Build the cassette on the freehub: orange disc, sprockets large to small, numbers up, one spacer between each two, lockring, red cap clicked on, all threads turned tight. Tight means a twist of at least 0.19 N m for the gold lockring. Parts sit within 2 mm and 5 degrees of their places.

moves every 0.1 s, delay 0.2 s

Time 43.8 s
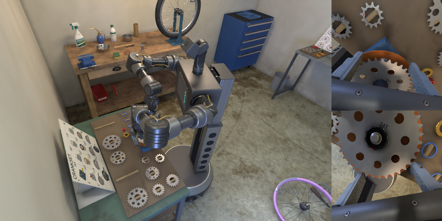C543 R488740461495599486406500534090e460651519 L478740431504599514405500531091e502646373

R499500494 L502502506504502499509
R500499498 L501500503
R501499501 L499500496
R501499507 L498500493
R498494508500500500500
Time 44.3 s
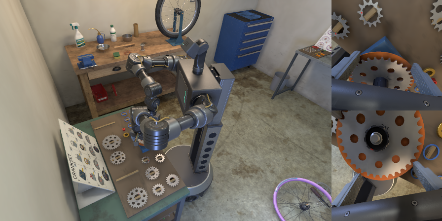C543 R488742461494598484406500533100e460653519 L478742432505599516406499533100e502648372

R492487509501500500500
R481477515502500499500
R471471522503500499500e493475532
R462474528503500499500
R458482531504500499500 L499498502499500500500
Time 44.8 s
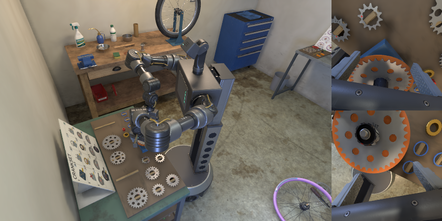C543 R483735466495599485406500533100e458649524 L478742430505598517406499533100e503649371

R456492532504500498500 L499491508
R456497532504500498500e494491534 L498482517498500500500e492481516
R457500532504500499500e498487529 L498473529497500501500
R460499531504500499500e499490524 L497470540496500502460
R459499531504500499500e497497523 L497476549495500502460
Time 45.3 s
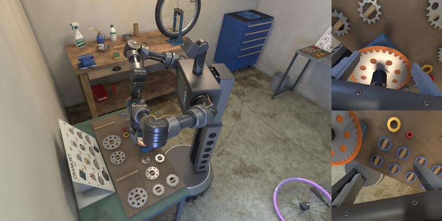C543 R462729481498600491406500533100e453642544 L477737435505599515406500533100e502645374

R457500532504500499500e497499521 L496486553494500502460
R457501531504500499500 L495496556494500501460
R462500527503500499500 L495504556495499501471
R474500519502500500500 L496515551496499502500
R487499510 L497526543496500502500
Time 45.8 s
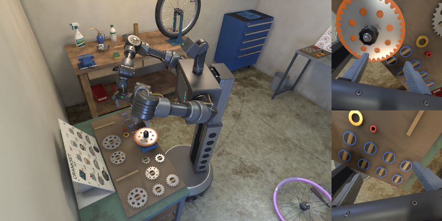C543 R440729497500600498405501533100e452640555 L474729461502600505406500533062e489634399

R495500504 L498536528e481522541
R499500500501500500500 L499542515499500501500e484529526
R500500499 L499542505e487531512
L499538501
L500527500
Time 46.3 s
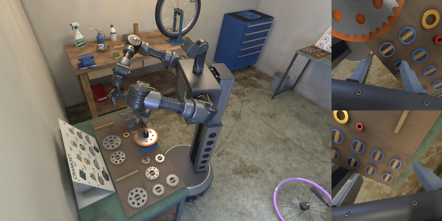C543 R435729501500600500405500533100e452640558 L473745477500600500405500532054e477642423

L500515500
L500506500
hold
R500500500
hold
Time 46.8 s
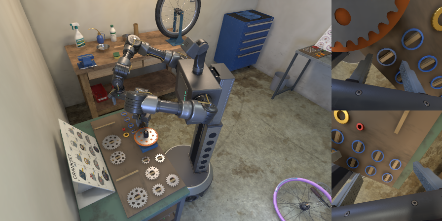C543 R435729501500600500405500533100e452640557 L473755477500600500405500532054e474652425

hold
L501502500
L501504500
L500509500
L499512500
L500510500
L501506500
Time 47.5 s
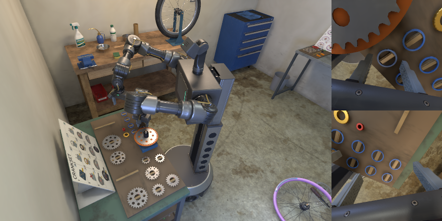C543 R435729501500600500405500533100e452640557 L473757477500600500405500532054e474654425

hold
hold
hold
L500500500500500500474
hold
hold
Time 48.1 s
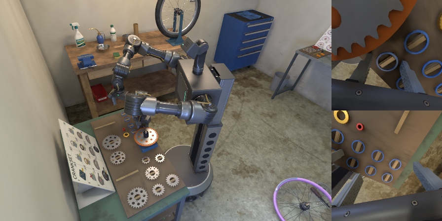C543 R435729501500600500405500533100e452640557 L473760477500600500405500532054e473656426

hold
hold
hold
L500497500
L500491500
L500480498
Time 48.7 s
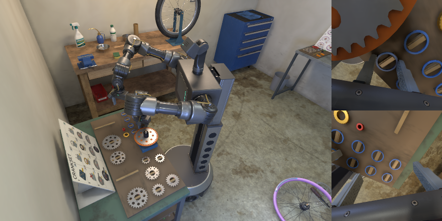C543 R435729501500600500405500533100e452640557 L473760477500600500405500532041e473656426

L501466496
L504457489e513463485
L508454477
L511457466
L513460459
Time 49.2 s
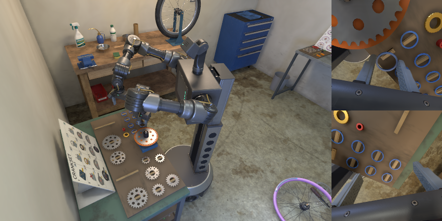C543 R435729501500600500405500533100e452640557 L474745474499600501405499532041e476646422

L514468454
L515479452
L514491458e524492461
L510502471
L505508484
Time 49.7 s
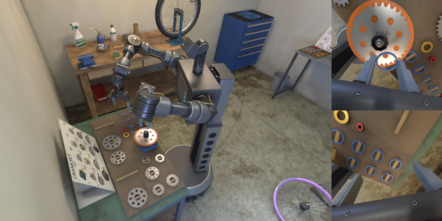C543 R435729501500600500405500533100e452640557 L481729452499600501405499532041e489632399

L502512494
L500510499
hold
L500501500
hold
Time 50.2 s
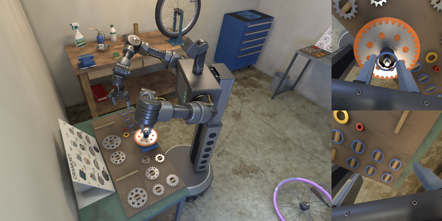C543 R435729501500600500405500533100e452640557 L483733446500600501405500532041e492635392

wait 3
L500501500
L500502500
L500503500
L500503501
L500502501
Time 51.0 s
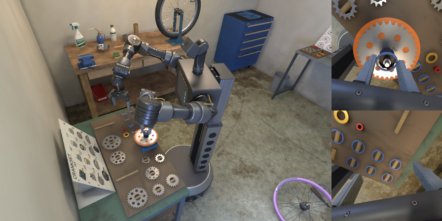C543 R435729501500600500405500533100e452640557 L483733446500600501405500532041e492635392

L500502500
hold
hold
hold
L500502500
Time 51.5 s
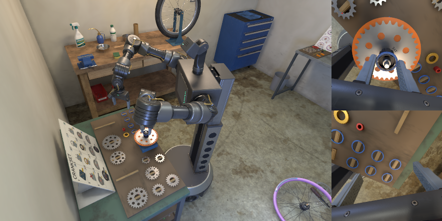C543 R435729501500600500405500533100e452640557 L483734446500600501405500532041e491636392

L500504500
L500508500
L500511500
L500513500
L500513500
L500510500
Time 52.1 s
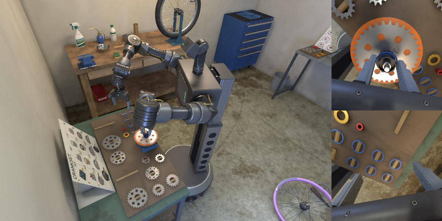C543 R435729501500600500405500533100e452640557 L483737446500600501405500532041e490638393

L500506500500500500512
hold
hold
hold
R500499500 L501499500
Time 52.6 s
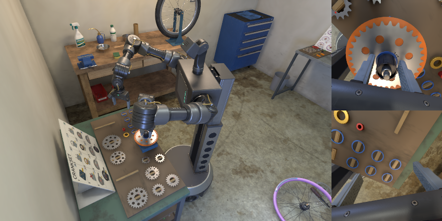C543 R435729501500600500405500533100e452640557 L483742446500600501405500532046e488642393

R500495500 L501494500
R500491500 L500486500
R501492500 L500472500
L500462500e518469497
L501466500e517472498
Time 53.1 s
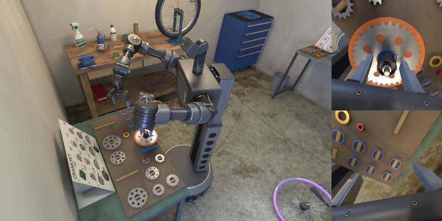C543 R435727501500600500405500533100e452639557 L483738446500600501405500532053e489640393

R500499500 L501478500e512482499
L500490500
L499497500
hold
hold
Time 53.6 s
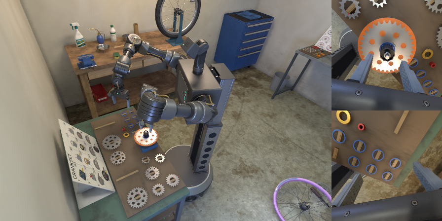C543 R435726501500600500405500533100e453638557 L483726446500600501405500532053e496629392

hold
B500500505
B500500518
B500500536
R501500497 L501500498 B500500550
L502500497 B500500558
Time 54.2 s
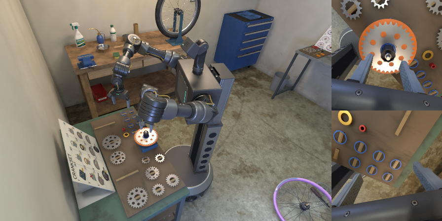C543 R435726498500600500405500530100e451638555 L484726445500600500405500530053e498629390

B500500558
B500500552
B500500536
B500500518
R498500503 L498500502
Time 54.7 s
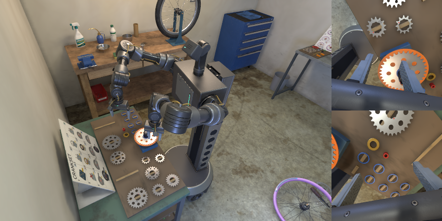C543 R440726470500600500401500510100e444638529 L499726427500600501400500510053e523629378

L498500502
hold
hold
hold
R499500499500498500500 L496500500500498500500
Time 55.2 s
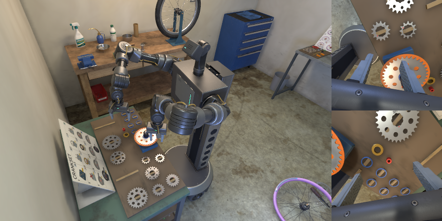C543 R440726467500600500400500507100e443638526 L500726426500600501400500507053e527630376

R496500499499496500484 L490500502501496500531
R490500496498491500500 L478500504502490500500
R485500494497485500500 L466500506503485500500
R482500491497482500500 L458500506503482500500
R481500491497481500500 L455500506503481500500
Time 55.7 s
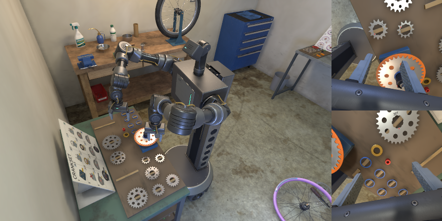C543 R438726466500600499400500501089e443638526 L496726427500600502400500500062e525631377

R481500491496480499500 L455500507503480501500
R481500492496480499500 L454500507503480502500e482507516
R481500491496480499500 L454500507503480502500
R481500491497480499500 L454500507503480502500
R481500491497480499500 L454500507504480502500
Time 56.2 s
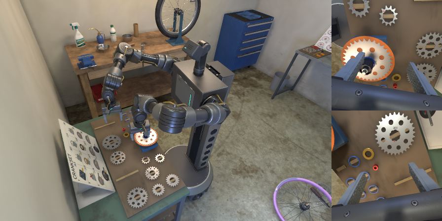C543 R430726462503600494404501471084e443639524 L476726429499600507404501470084e516635384

R481500491497480499500 L454499507504480503500
R482500491497481498500 L455500507503480503500
R482500491497481498500 L456500507502481503500
R483500492497483498500 L460500506502483503500
R486500494498486499500 L467500505501486503500
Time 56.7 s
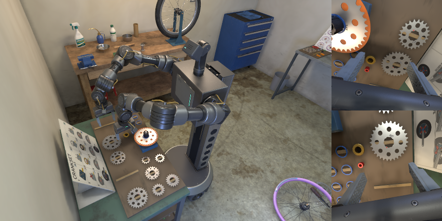C543 R420726457509599490422501437084e445641518 L451726433492599511423501437084e507640393

R492502496499491499500 L480503503501491502500
R497507498 L491507502e496504506
R499520499 L498519501
R500532500 L500532500
R500541500 L500542500
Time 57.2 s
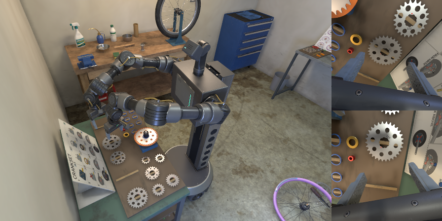C543 R414727454514598489437501422084e447645511 L437728435487598511437501422084e501645401

R500545500 L499545499
R500544500 L500543500
R500540501e494533498 L501540501
R500528500 L501528501
R501517501 L500517500
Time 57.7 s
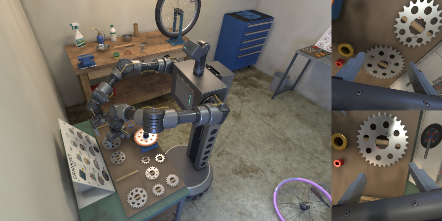C543 R414747454514598490437501422084e444658510 L437747435487599511437501422084e498658400

R500507500 L500506500
L501501500500499500500
hold
hold
hold
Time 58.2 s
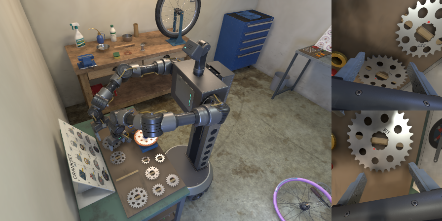C543 R414756454514598489437501422084e443665509 L437756435487598511437500422084e497663400

R501503500 L499503500
R501506500 L499506500
R501510500500499500500 L500511500
R500511500 L500513500e499505501
R500509500 L500510500
L500504501
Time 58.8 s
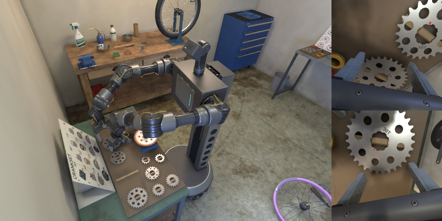C543 R414757454514598489437500422084e443667509 L437757435487598511438500422084e496665400

R501501500 L500501501
R503500499 L499500502
R505500497 L496500503
R505499496 L494500504
R506499495 L494499504
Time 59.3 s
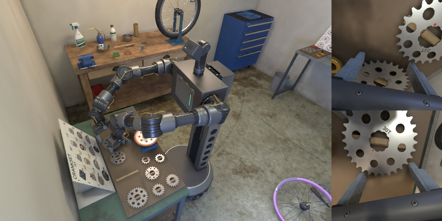C543 R414760454514598490438500422084e443669508 L437761435487598511438500422084e496666401

R508499494499500500492 L494498505500500501491
R509495494 L494494505
R511489495499500498500 L496487505501502502500
R518476496499503498500 L502473505501505502500
R527464497499507497500 L509461504502509503500
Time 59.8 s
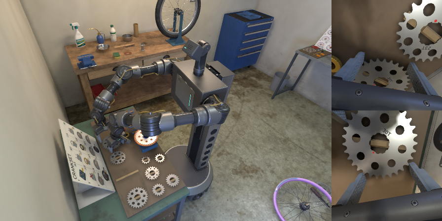C543 R415759453511599490436499423085e443667509 L436761436488599510437500422085e495666404

R537456499498511497500 L516453504502513503500
R543455499498514497500 L521453503502516502504
R545456499498515497504 L522454504502517502500e519463483
R545458498498515497500e499474520 L522457504503517502500e520465485
R546465498498516498500 L523465505503518502500
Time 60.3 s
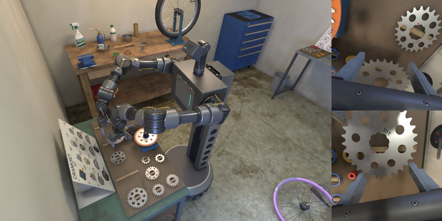C543 R425743455509599489424499435083e440655519 L443743434490599511425500433083e500653397

R549474497497517498500 L525474505503520502500
R550485496497517498500 L526485506503520501500
R549493496497517498500 L526493507503520501500
R548498495497517498504 L526497508503520500500
R548499494496517498500e503500492 L526498508503521500500
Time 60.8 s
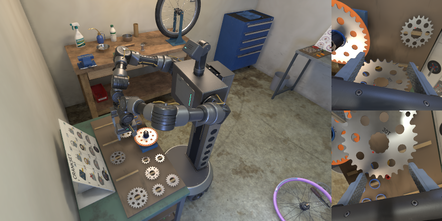C543 R446728458505599487408499461083e439646527 L457729432494599513409500459083e510639389

R548498494496518499500 L527498509504521500500
R548498494496518499500e510490483 L528498511504521500500
R547498493496517499500e514486479 L529498511504520500500
R544499492497517500500e516487475 L527500511503520500500
R536505492497514500500e513497475 L522506511503517500500
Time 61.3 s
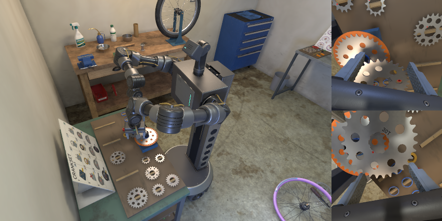C543 R468728460501599486400500493082e442644522 L471728432499599515400500491083e516637383

R526510491496510500500 L517512511504513499500
R514513491 L510514511504508499500
R505511492 L504512511
R501505492497500500500 L502506511
R501501492 L502502511
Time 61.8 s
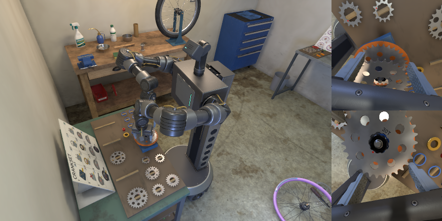C543 R484732460497599486401500515082e447643512 L480732432501599515401499513083e518637380

hold
hold
hold
R500499491 L501500510503503499500
R501499491496500500500 L502500510503504499500
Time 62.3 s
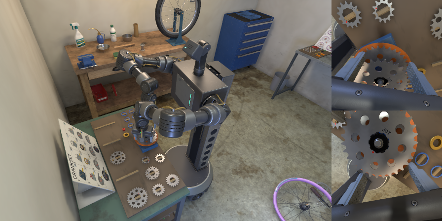C543 R485734460498599486401500516082e447644511 L481734432502599514401500513083e517639380

R502499491496501501500 Le499499502
L502501511
R501500491
R500501491 L502502510504502499500
R499501491 L501502510
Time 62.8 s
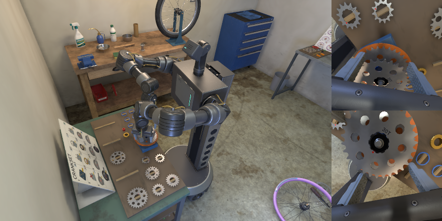C543 R485734460497599486402500518082e447644511 L481734432502599514401500515083e517638381

R499501492 L501502511
R499502492 L501503510
hold
hold
R499500492 L501502510
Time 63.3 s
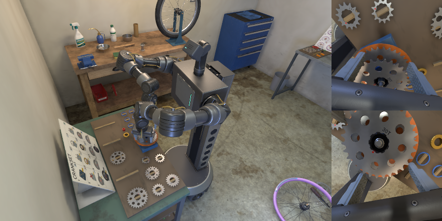C543 R485734460497599486402499518082e447645510 L481735432502599515401499516083e517639381

R499499492 L501500510
L501499511
R499498492497499500500
R499499492
L501500511
hold
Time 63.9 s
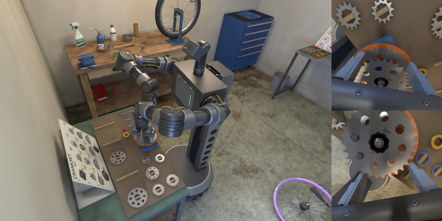C543 R485735460497599486402500518082e447645511 L481735432502599514401500516083e517639381

R500500491 L502501510
hold
R499500492 L501501511
R499500492 L501501511
hold
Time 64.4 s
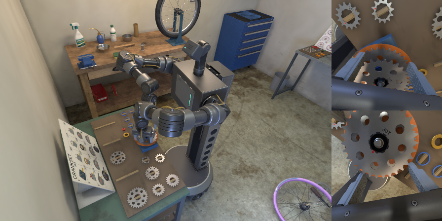C543 R485735460497599486402500518082e447645510 L481735432502599514401500516083e517639381

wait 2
R500500491 L502501510
R500501491 L502502510
R499505491 L501506511
R499508492 L501509511
R499510492 L501511511
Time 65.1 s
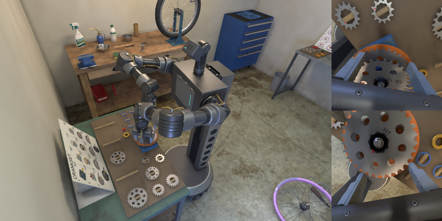C543 R485736460497599486402500518082e447646510 L481736432502599514401500516083e516640381

R500510491 L501511510
R500507491 L502508510
R500503492496499500510 L501504510504502500510
R500500495496499500508 L501501507504502500507
R501499499 L500500504
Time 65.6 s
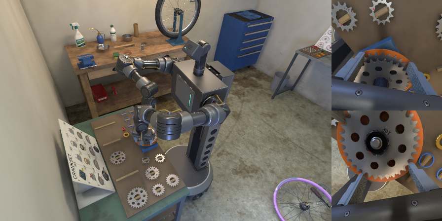C543 R485741460497599486402500518082e446650509 L480741432503599514401500516083e515643381

R502500506 L499500495
R501499508 L499499493
R497494507501499500500 L500495490500500500500
R490488505502498500500 L500488487499500500520
R478478507504495500500 L500478477498501500500e516481493
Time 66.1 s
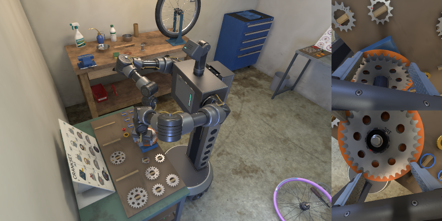C543 R485741461497598483401500517090e445651510 L480741432503598517402500517090e516644379

R467472510506492499500 L500470466498501500500e523476490
R458480512508491499500 L499472457497502500500e526479487
R456496513509491499464 L499481451497502501500e524486487
R460517511508492500500 L499491447496503501500
R470532508506493500500e494517500 L499498445496503501500
